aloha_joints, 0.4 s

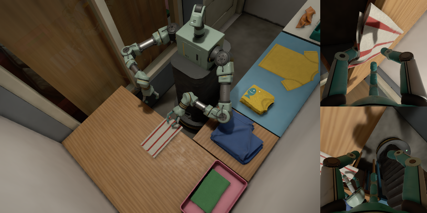R joints 83 31 -87 107 121 -111 -73, 468 -114 908, 0 1 -100, -100 -8 0, 74, tips 0 -45 147, 39 22 147, -39 23 147. L joints 47 37 -86 126 27 -102 -4, 500 119 815, 81 -7 -59, 36 84 40, 40, tips 0 28 147, 25 -14 147, -24 -14 147. Torso joints 355. Base. Camera 819 613 2204, -23 -42 -88, -68 72 -16
[0.816, 0.643, -1.498, 2.193, 0.473, -1.779, -0.072, 0.28, 0.000, 0.028, 0.147, 0.025, -0.014, 0.147, -0.024, -0.014, 0.147, 1.456, 0.539, -1.515, 1.868, 2.104, -1.935, -1.270, 0.52, 0.000, -0.045, 0.147, 0.039, 0.022, 0.147, -0.039, 0.023, 0.147, 0.355, 0.000, 0.000, 0.000]

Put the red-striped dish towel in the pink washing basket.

[0.802, 0.643, -1.505, 2.189, 0.453, -1.775, -0.067, 0.16, 0.000, 0.018, 0.147, 0.017, -0.010, 0.147, -0.016, -0.009, 0.147, 1.456, 0.539, -1.515, 1.868, 2.104, -1.935, -1.270, 0.52, 0.000, -0.046, 0.147, 0.039, 0.022, 0.147, -0.039, 0.023, 0.147, 0.355, 0.000, 0.000, 0.000]
